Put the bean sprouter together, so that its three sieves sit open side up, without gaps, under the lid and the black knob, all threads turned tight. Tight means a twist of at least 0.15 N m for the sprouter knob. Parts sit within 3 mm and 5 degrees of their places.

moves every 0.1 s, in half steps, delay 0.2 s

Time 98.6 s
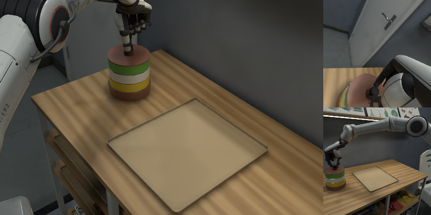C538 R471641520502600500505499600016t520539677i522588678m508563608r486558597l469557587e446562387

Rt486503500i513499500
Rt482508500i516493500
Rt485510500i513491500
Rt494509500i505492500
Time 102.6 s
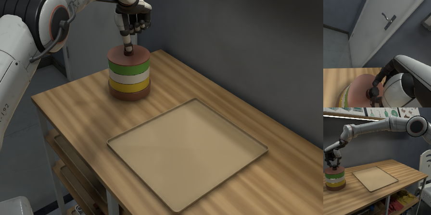C538 R471640520502600501505499600018t514538677i528590679m508563608r486558597l469557587e446561387

Rt488507500i511493500
R500498497t492508500i508493500
Rt497507500i502494499
Rt503507500i498494499
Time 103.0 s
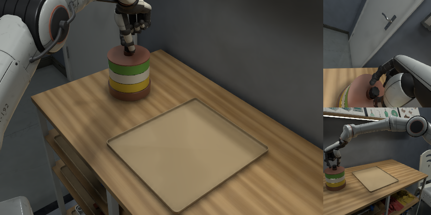C538 R471641520502600500505499600008t501544677i541583679m508563608r486558597l469557587e446562387

Rt505506500i495494499
Rt505504500
Rt505504500
Ri499498499
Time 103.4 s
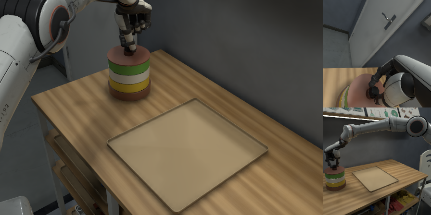C538 R471641520502600500505499600002t503548677i538579678m508563608r486558597l469557587e446562387

Rt505503500i498498499
hold
Ri498499499
Rt506503499i498499499
hold
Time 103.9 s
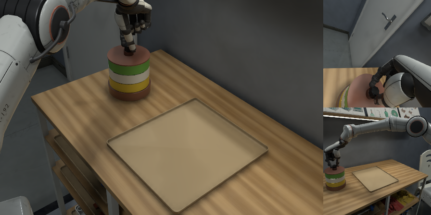C538 R471641520502600500505499600003t503547677i537579678m508563608r486558597l469557587e446562387

hold
Rt501500500i500501500
Rt499498500i503504500
Rt498498500i503504500
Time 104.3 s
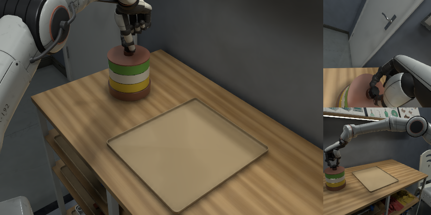C538 R472641520502600500505499600005t505546677i536581678m508563608r486558597l469557587e446562387

Rt498499500i503502500
Rt497501500i502500500
Rt497502500i503498500
Rt498503500
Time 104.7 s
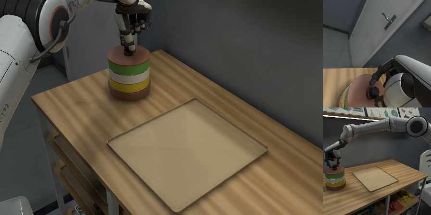C538 R471641520502600501505499600009t502543677i540584678m508563608r486558597l469557587e446562387

Rt500503500i500497500
Rt503505500i497495500
Rt505506500i496494499
Rt506505500i496495499
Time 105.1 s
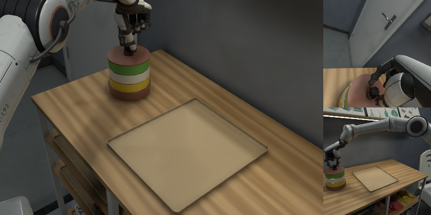C538 R471641520502600500505499600005t500547677i542582678m508563608r486558597l469557587e446562387

Rt505504500
hold
hold
Rt505503500i499498499
hold
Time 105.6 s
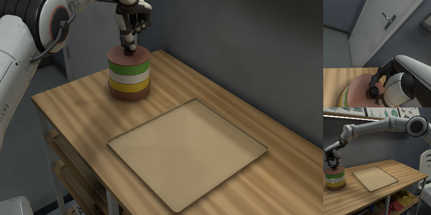C538 R472641520502600500505499600002t502548677i538578678m508563608r486558597l469557587e446562387

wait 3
Rt504505500
Rt502503500i500499500
Rt499499500i502503500
Rt498498500i504504500
Rt501495500i501506500
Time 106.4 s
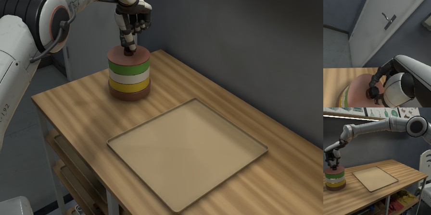C538 R472641520502600500505499600002t502548677i538579678m508563608r486558597l469557587e446562387

Rt508492500i494508500
Rt515491500i486509500
Rt517493500i484506500
Rt498501500i502499500
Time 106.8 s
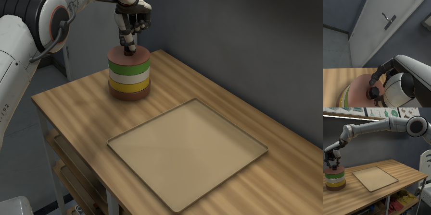C538 R471641520502600500505499600013t507541677i536587678m508563608r486558597l469557587e446562387

Rt502502500i498502500m500499498r500499498l500500499
Rt505501500i494504500m501499497r500499497l501499498
Rt509503500i491505500l501499498
Ri496498500
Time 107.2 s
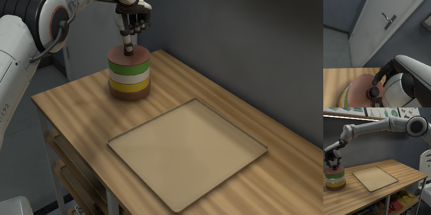C538 R471641520502600500505499600017t513539677i531591678m508563608r486558597l469557587e446562387

Ri499496500
Rt501502499i500495500
Ri500495500
Ri500495500
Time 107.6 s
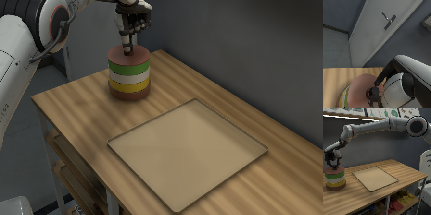C538 R472641520502600500505499600016t521539677i522591678m509562605r486557594l470556585e446562387

Ri500494500
Rt501503499i500498499
Rt501506499i501496499m500500497r500500497l500500497
Rm500499495r500500496l500500496
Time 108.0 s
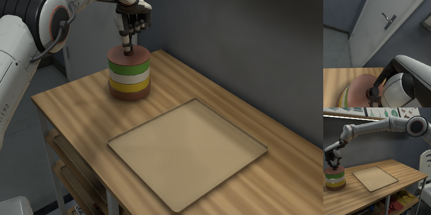C538 R471641520502600500505499600014t521539677i522587678m509562605r486557594l470556585e446562387

Rm500500495r500500496
Ri500496499m500500496r499501496l500501497
hold
Rm500500497r500501497l500501498
hold
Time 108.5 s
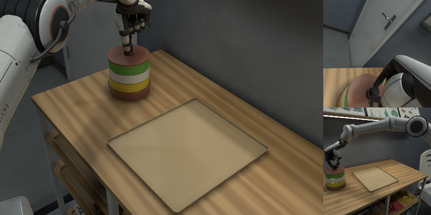C538 R471641520502600500505499600014t521540677i522587679m509562599r486557588l470557580e446562387

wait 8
Rt500503499i500497499m500500501r500500501l500500501
Rt500497500i500503500m500500503r500500503l500500502
Rt500495500i501505500m500500504r500500504l500500503
Rt495497500i506503500m500500504r500500504l501500503
Rt487502500i513499500m500500503r500500503l501500503
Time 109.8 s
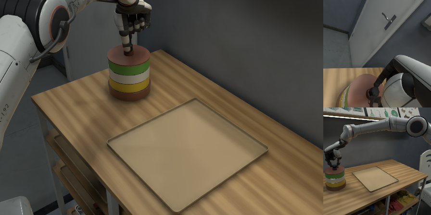C538 R471641520502600500505499600016t521538677i522588678m510563599r486558589l469557580e446562387

Rt482507500i517493500m500501503r500500503
Rt484510500i513491500m500501503l500500502
Rt493509500i506492500r500500502
Rt501508500i499493499l500500502
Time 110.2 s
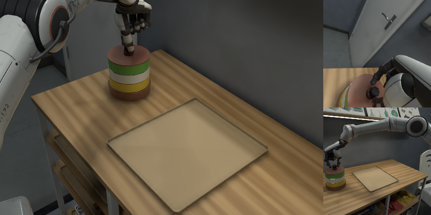C538 R471641520502600500505499600013t504540677i539586679m510563604r486558593l470557584e446562387

Rt505507500i495493499m499500501r500500501
Rt506504500r500500501
Ri497498500m500500501
Rt506501500i497499499m500500501r500500501
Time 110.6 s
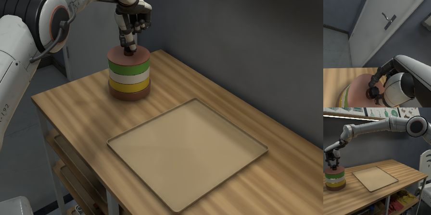C538 R472641520502600500505499600001t502548677i539577678m509563606r486558595l469557586e446562387

Rt508500500i495501499m500500501l500500501
Rt510500500i494501499m500500501
Rt511500499i492501499
Rt512500499i492500499
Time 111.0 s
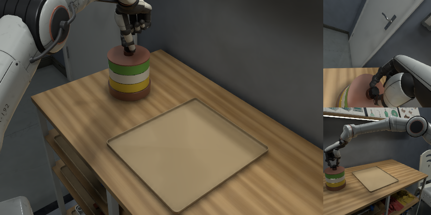C538 R471641520502600500505499600007t506545677i534582679m509563607r486558596l469557587e446562387

Rt512501499i492499499r500500501
Rt512503499i494498499
Rt508504499
Rt504502499i499500499
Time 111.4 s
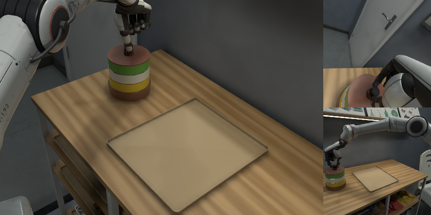C538 R471641520502600500505499600014t517540677i524586679m509563607r486558596l469557587e446562387

Rt502497500i499504500
Rt501496500i499505500
hold
hold
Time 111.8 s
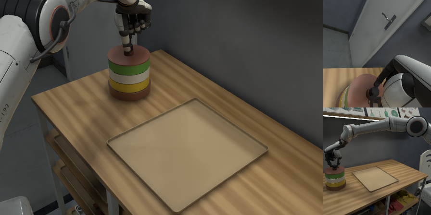C538 R472641520502600501505499600018t520537676i522589678m509563607r486558597l469557587e446562387

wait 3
Rt501502500i500503500m500499499r500500498l500499499
Ri499504499m500498498r500499497l501499498
Ri500497500l501499498
R499498496t501505500i500495500
R499498493
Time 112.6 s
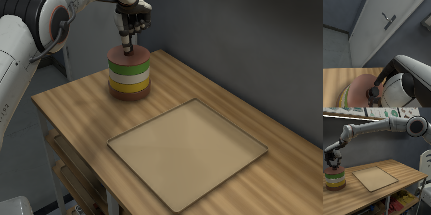C538 R471641520502600500505499600019t521537676i522593678m509562606r486557594l470556585e446562387

Rt500505500i500494500
Rt500501499i500497499
Rt501512497i502486496m500500497r499501498l500500498
Rt502524493i504475491m500499495r500500496l500500496
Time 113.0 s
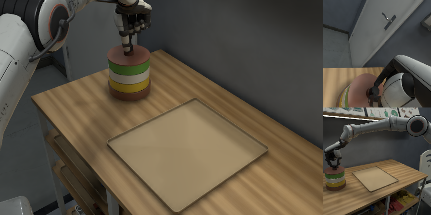C538 R471641520502600501505499600013t521541676i522588678m509562605r486557594l470556585e446561387

Rt503530490i505470488m500500495r500500496l501500496
Rm500500495r500500496l501501496
Rt503530490i506470488m500500495r500500496l501501496
Rm500500496r500501496
Rm500500496r500501496l500501497
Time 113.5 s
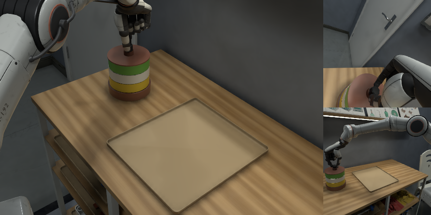C538 R471641520502600500505499600010t521543676i522587678m509562599r486557588l470557579e446561387

R497496497m500500496r499501496l500501497
Rm500500496r499501496l500501497
Rm500501496l500501497
Rt504530490r500502498l500501498
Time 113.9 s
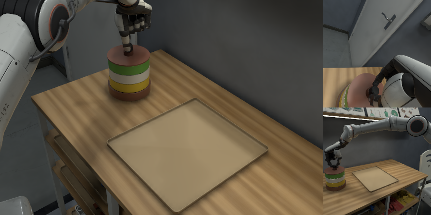C538 R472641519502600500505499600010t521543676i527587678m509562593r486558583l470558575e446561387

Rm500502498
Rr500502499
R497494497
Rt505530490r499502499
hold
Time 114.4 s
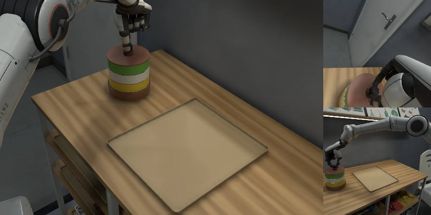C538 R471641519502600500505499600011t521543676i527587678m509564589r486560580l469559573e446561387

hold
R497496497
R499502498
R499506498500502500500t506530490
R500512497500512500500
R500514497500520500500
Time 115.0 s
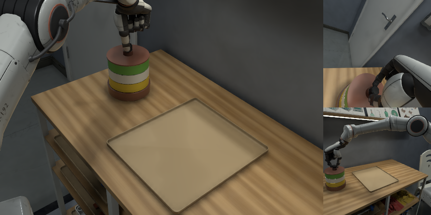C538 R471641520502600501506499600011t522543676i527586678m509564589r485561580l469559573e446561387

R499514496500522500500
R500516497500524500500t508530490
R500516497499524498500
R500516497499522498500t510531490i500471488
